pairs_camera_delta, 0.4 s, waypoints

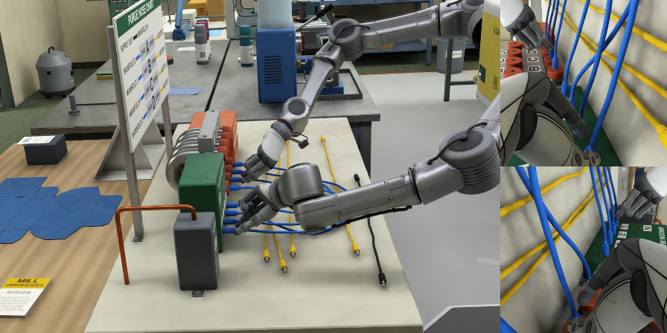R -12 29 1735, -74 60 30, -3 42 -91, 8, tips 16 33 134, 17 68 135, 7 47 80, -11 44 71. L -23 141 1455, -73 64 25, -3 34 -94, 8, tips 16 -33 134, 17 -68 135, 6 -47 80, -10 -43 71. Base. Camera 724, -5 -93 -37

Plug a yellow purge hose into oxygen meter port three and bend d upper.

R: position x=+11 y=-24 z=-10 rotation rx=+0.0 ry=+0.0 rz=-0.1 grip=-2 thumb thumb_x=+0 thumb_y=+1 thumb_z=+0 index index_x=+0 index_y=+0 index_z=+0 middle middle_x=+0 middle_y=+0 middle_z=+0 ring ring_x=+0 ring_y=+0 ring_z=+0 | L: position x=+10 y=-25 z=-10 rotation rx=+0.0 ry=+0.0 rz=+0.1 grip=-2 thumb thumb_x=+0 thumb_y=-1 thumb_z=+0 index index_x=+0 index_y=+1 index_z=+0 middle middle_x=+0 middle_y=+0 middle_z=+0 ring ring_x=+0 ring_y=+0 ring_z=+0 | base forward=+0 left=+0 turn_left=+0.0
